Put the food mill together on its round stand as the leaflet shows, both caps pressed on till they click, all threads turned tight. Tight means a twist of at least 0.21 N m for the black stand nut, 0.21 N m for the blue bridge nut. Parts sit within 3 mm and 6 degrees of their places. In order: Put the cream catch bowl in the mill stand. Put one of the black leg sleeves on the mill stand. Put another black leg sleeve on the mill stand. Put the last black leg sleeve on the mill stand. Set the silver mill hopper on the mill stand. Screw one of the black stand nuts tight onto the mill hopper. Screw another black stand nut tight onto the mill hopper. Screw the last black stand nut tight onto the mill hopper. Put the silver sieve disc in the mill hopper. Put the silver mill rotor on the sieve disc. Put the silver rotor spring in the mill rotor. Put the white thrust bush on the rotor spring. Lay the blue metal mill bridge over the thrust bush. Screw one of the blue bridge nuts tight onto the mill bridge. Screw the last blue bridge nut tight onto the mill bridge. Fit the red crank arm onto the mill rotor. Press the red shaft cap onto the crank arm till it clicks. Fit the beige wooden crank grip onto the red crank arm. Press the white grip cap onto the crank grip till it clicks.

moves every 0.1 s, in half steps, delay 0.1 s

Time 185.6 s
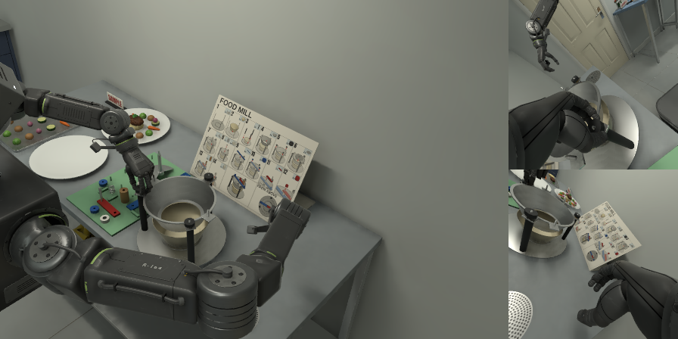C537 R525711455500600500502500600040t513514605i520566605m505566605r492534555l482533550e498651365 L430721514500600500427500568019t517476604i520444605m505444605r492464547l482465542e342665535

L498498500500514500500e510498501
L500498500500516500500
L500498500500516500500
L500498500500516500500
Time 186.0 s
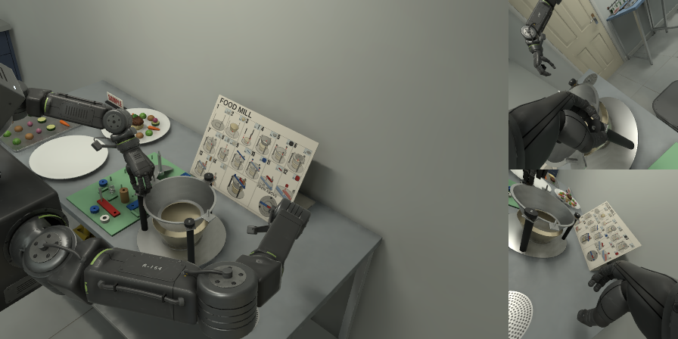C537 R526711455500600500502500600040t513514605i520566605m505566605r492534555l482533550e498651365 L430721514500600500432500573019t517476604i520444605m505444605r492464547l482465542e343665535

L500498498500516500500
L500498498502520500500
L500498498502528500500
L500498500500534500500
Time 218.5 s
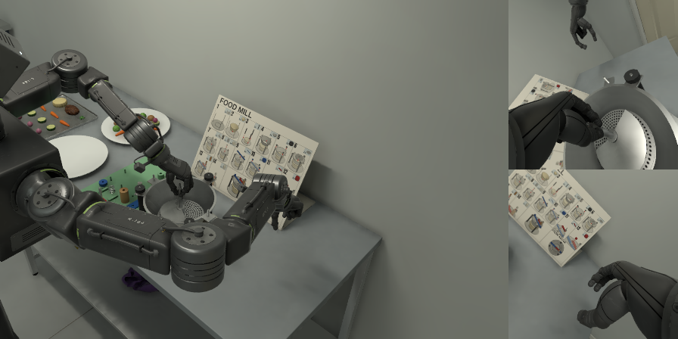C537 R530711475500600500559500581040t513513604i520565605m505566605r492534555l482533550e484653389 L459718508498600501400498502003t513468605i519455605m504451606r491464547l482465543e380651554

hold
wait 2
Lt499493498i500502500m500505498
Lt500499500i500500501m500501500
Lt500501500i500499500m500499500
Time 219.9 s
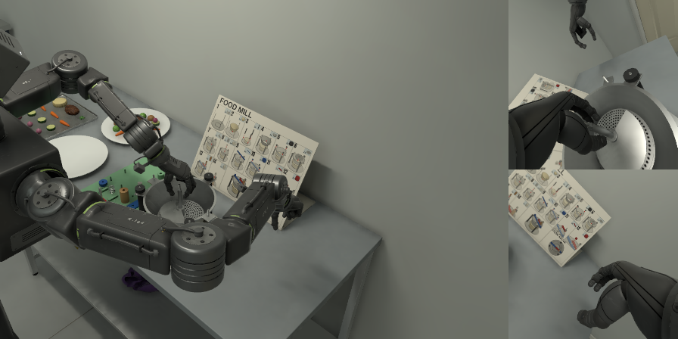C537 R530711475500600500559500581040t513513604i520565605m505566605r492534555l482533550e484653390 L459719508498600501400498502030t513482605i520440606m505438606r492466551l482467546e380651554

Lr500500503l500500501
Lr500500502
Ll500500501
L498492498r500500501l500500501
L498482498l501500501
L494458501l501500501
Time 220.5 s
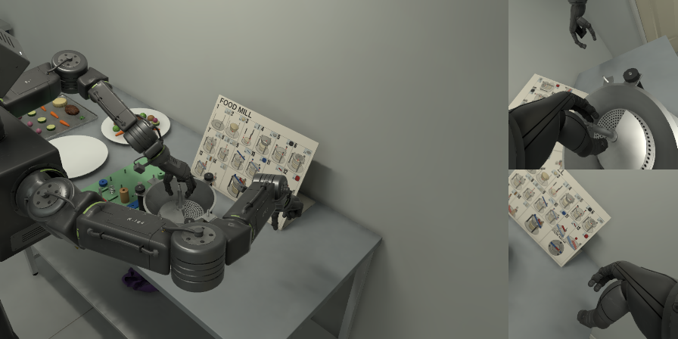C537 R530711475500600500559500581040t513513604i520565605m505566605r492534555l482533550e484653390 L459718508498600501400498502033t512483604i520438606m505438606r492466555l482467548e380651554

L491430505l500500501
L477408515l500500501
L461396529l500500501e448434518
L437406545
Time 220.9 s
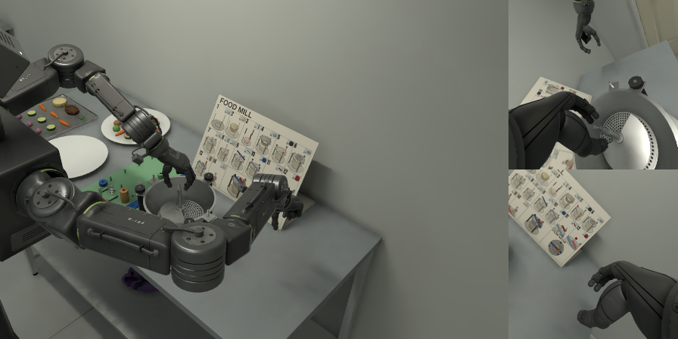C537 R530711475500600500559500581040t513513604i520565605m505566605r492534555l482533550e484653389 L458708509498600501400498502033t512483605i520438606m505438606r492466555l482467549e375644555

L411428564
L388460581500506500500
L370494595500514500500e345506552
L363528602500522500500e334526545
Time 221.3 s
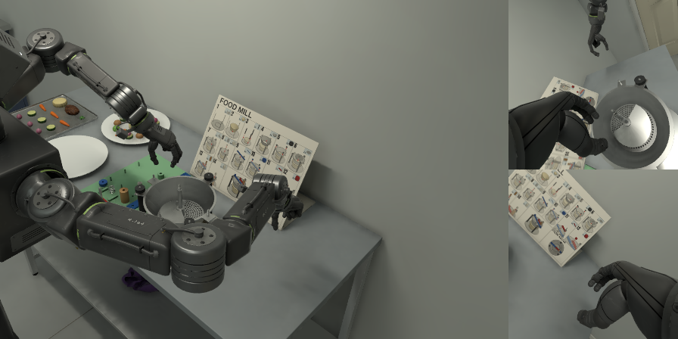C537 R530711475500600500559500581040t513513604i520565605m505566605r492534555l482533550e484654389 L444697520499600502400499503033t512483605i520438606m505438606r492466555l482467550e356639563

L361554604500530500500
L362576600498538502500
L368592595498542502500
L375606591498544500500
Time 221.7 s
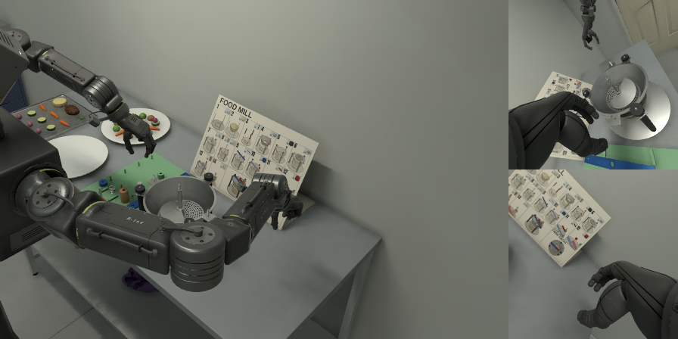C537 R530711475500600500559500581040t513513604i520565605m505566605r492534555l482533550e484653389 L426703534499600502401499517033t512483605i520438606m505438606r492466555l482467550e335645567

L383618586500544500500
L392628579500544500500
L405634569500542500500
L424632555500536500500e473558491
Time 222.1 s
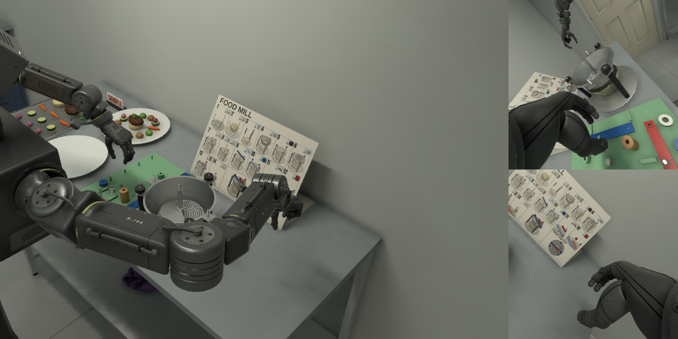C537 R530711475500600500559500581040t513513604i520565605m505566605r492534555l482533550e484653390 L405724550500600500410499543033t512483605i520438606m505438606r492466555l482467550e313659565

L444622539500530498500e496546496
L462604524502522500500e512540501
L479580512502516500500
L489558505502510500500
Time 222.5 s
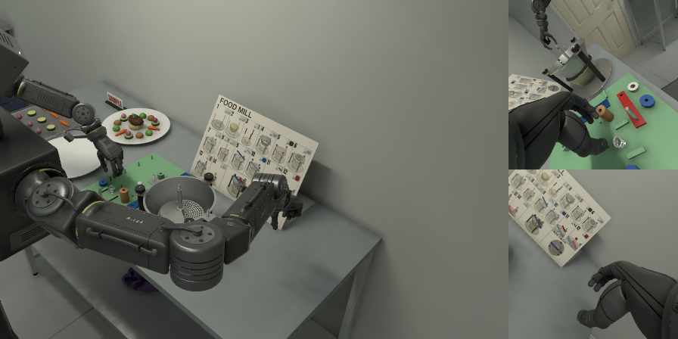C537 R530711475500600500559500581040t513513604i520565605m505566605r492534555l482533550e484653390 L396743556500600500418500557033t512483605i520438606m505438606r492466555l482467550e313666565

L494538503
L496522500
L498512498
L500506498
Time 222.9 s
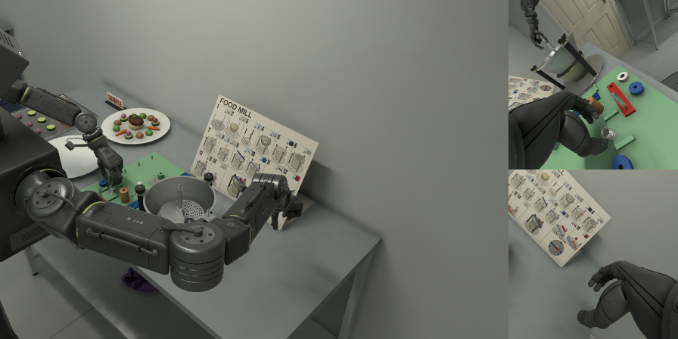C537 R530711475500600500559500581040t513513604i520565605m505566605r492534555l482533550e484654390 L395750557500600500419500559033t512483605i520438606m505438606r492466555l482467550e314669565

hold
hold
hold
L498506498
L498512498
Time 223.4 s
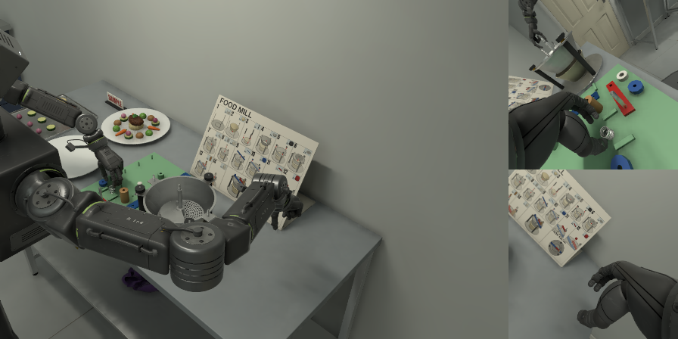C537 R530711475500600500559500581040t513513604i520565605m505566605r492534555l482533550e484654390 L396750557500600500419500559033t512483605i520438606m505438606r492466555l482467550e315669565

L498524496
L498530498
L498530498
L496522498
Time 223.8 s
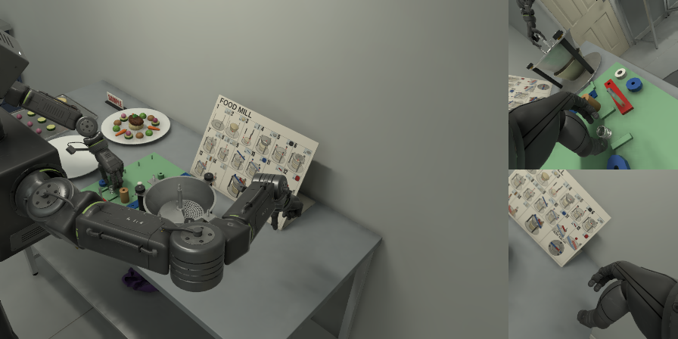C537 R530711475500600500559500581040t513513604i520565605m505566605r492534555l482533550e484654390 L396754557500600500419500559033t512483605i520438606m505438606r492466555l482467550e316672565

L498512498
hold
L498502498
hold
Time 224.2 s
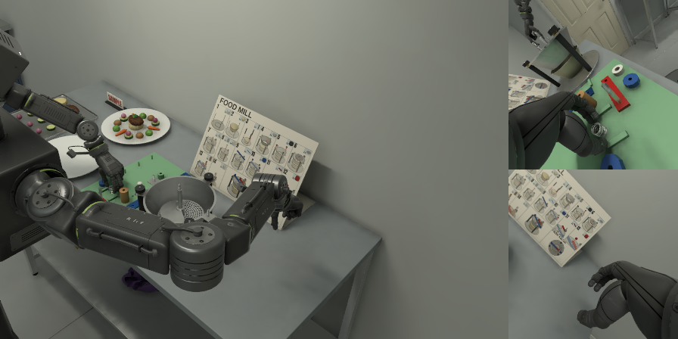C537 R530711475500600500559500581040t513513604i520565605m505566605r492534555l482533550e484654390 L395756557500600500419500559033t512483605i520438606m505438606r492466555l482467550e316672565

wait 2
Lt500495500i500506500m500506500
hold
Lt500495500i500506500m500506500
Lt500495500i500506500m500506500
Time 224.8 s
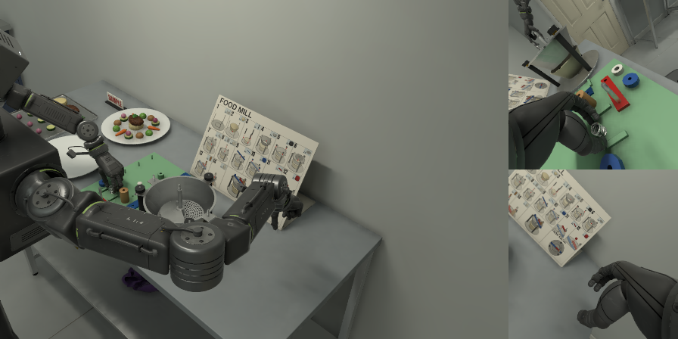C537 R530711475500600500559500581040t513513604i520565605m505566605r492534555l482533550e484654390 L395756557500600500419500559024t513479605i520443606m505443606r492466555l482467550e316673565

Lt500496500i500506500m500506500
Lt500496500i500506500m500506500
Lt500496500i500506500m500506500
Lt500500499i500506500m500501499
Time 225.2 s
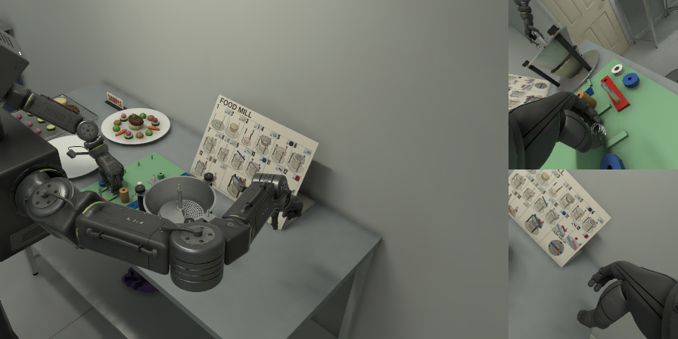C537 R530711475500600500559500581040t513513604i520565605m505566605r492534555l482533550e484654390 L395756557500600500419500559015t513476605i520449606m505449606r492466555l482467550e316673565

Lt500498499i500502499m500503498
Lt501492498i499503499m500504498r500500499
Lt501487497i499503498m500506498r500500497l500500498
Lt501489498m500504499l501500498
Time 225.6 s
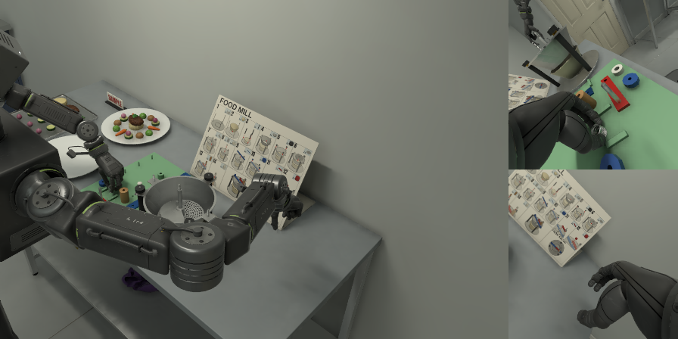C537 R530711475500600500559500581040t513513604i520565605m505566605r492534555l482533550e484654390 L395756557500600500419500559013t513476604i520452606m506450605r492466555l482467549e316673565

L498492498m499505498
L498482498r500500498l501500498
L502460496r500500498
L509434491e492466503
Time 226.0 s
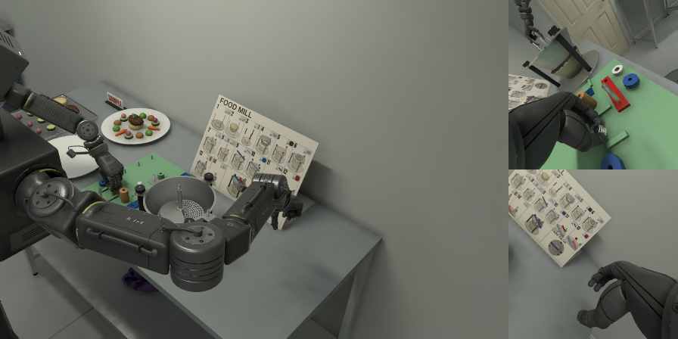C537 R530711475500600500559500581040t513513604i520565605m505566605r492534555l482533550e484654390 L395755556500600500419500559012t513475605i520451605m505450606r492466552l483467547e316671565

L526408479i499505499m500506498r500500498l500500498e501458506
L546386463r500500498e517448510
L570376446r500500498l500500498e538446514
L587374432t500490497r500499498l500499498e562442517
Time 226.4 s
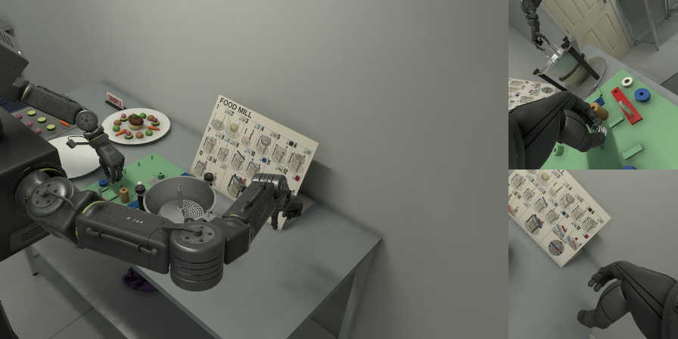C537 R530711475500600500559500581040t513513604i520565605m505566605r492534555l482533550e484653390 L400741553500600501419500559012t513475605i520452606m505450606r492466550l482467545e317664566

L600378422e584444517
Re500504500 L609386415e604442512
L615394411e619440505
L618402406r500499499l500499499e630440495
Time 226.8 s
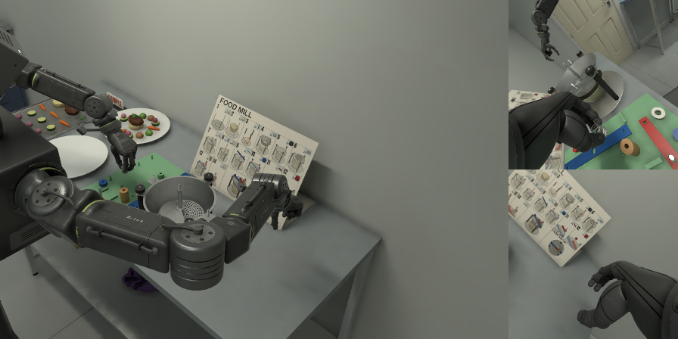C537 R530711475500600500559500581040t513513604i520565605m505566605r492534555l482533550e484653390 L417721541500600501419499559012t513475605i520452606m505450606r492465548l482466543e332654568

L620408404e635444485
L624416401e638448474
L622426404e639454462
L620438406
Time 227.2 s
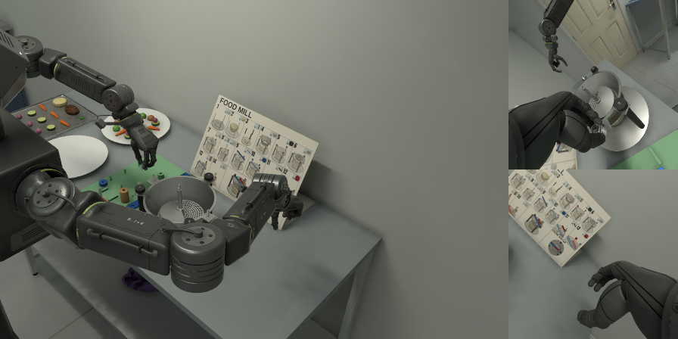C537 R530711475500600500559500581040t513513604i520565605m505566605r492534555l482533550e484654389 L437707526499600501419499559012t513475605i520452606m505450606r492465547l482465542e354645565

L609452413
L594470423
L574490441
L548512460
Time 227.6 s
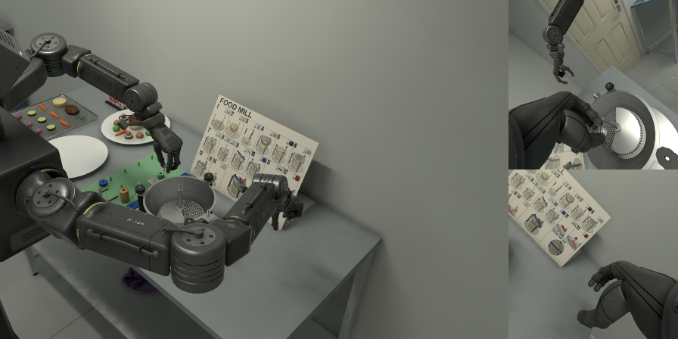C537 R530711475500600500559500581040t513513604i520565605m505566605r492534555l482533550e484654389 L454700512499600501420499559012t513475605i520452606m505450606r492465547l482465542e372642557

L528522479
L511524491e519508490
L502520498e509504495
Le506502497
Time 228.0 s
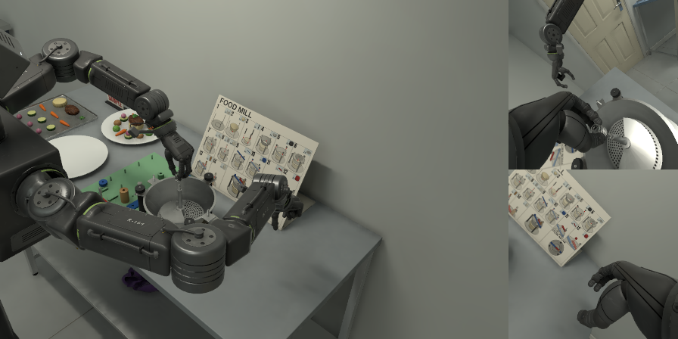C537 R530711475500600500559500581040t513513604i520565605m505566605r492534555l482533550e484654389 L460703508500600500419499559012t513475605i520452606m505450606r492465547l482465542e376644555

L496506498502500498500
hold
hold
L496500500
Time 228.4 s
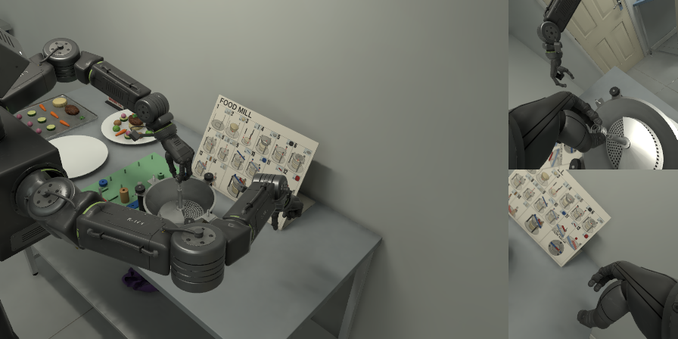C537 R530711475500600500559500581040t513513604i520565605m505566605r492534555l482533550e484654389 L460704508500600501419500559012t513475605i520452606m505450606r492465547l482465542e376643555

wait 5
L496500500
hold
hold
L496500498502500502500
L496502498504500502500
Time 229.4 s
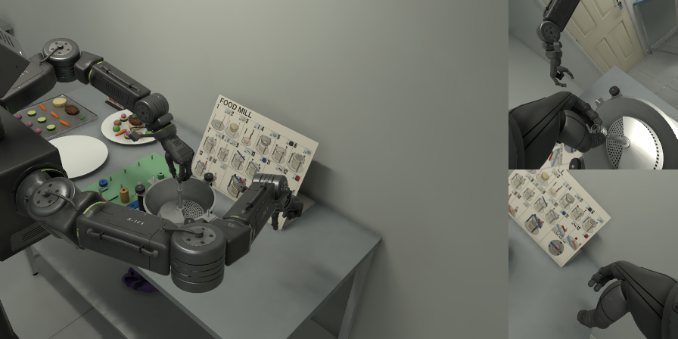C537 R530711475500600500559500581040t513513604i520565605m505566605r492534555l482533550e484654389 L459704508500600501419499559012t513475605i520452606m505450606r492465547l482465542e376643555

L496506498506500501500
L496512498
L496520498
L496530498
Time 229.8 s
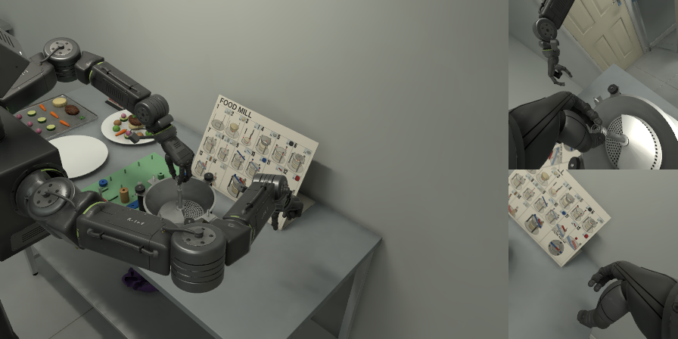C537 R530711475500600500559500581040t513513604i520565605m505566605r492534555l482533550e484654389 L459706508500600504419497559012t513475605i520452606m505450606r492465547l482465542e377643554

L496542500
L498552500
L498558500
L496562498
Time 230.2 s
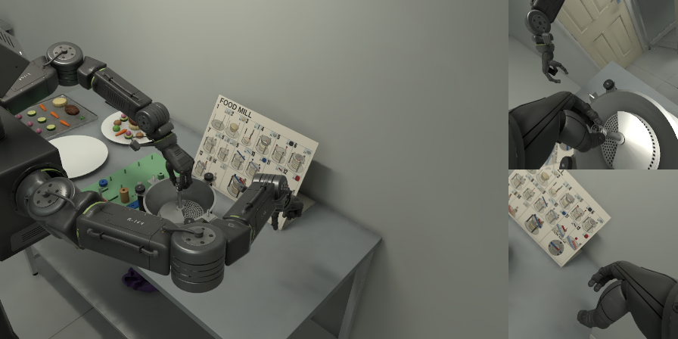C537 R530711475500600500559500581040t513513604i520565605m505566605r492534555l482533550e484654389 L459714508499600504419497559012t513475605i520452606m505450606r492465547l482465542e379647554

L496560498e510530497
L496556498e511526495
L498546498
L496538498
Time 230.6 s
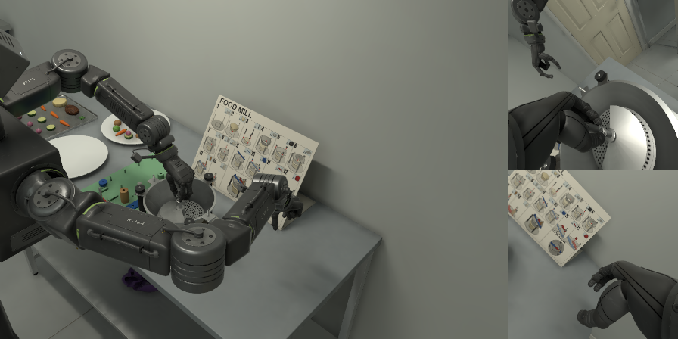C537 R530711475500600500559500581040t513513604i520565605m505566605r492534555l482533550e484654389 L459723508500600504419497559012t513475605i520452606m505450606r492465547l482465542e380652554

L496528498
L496518500
L496510500
hold
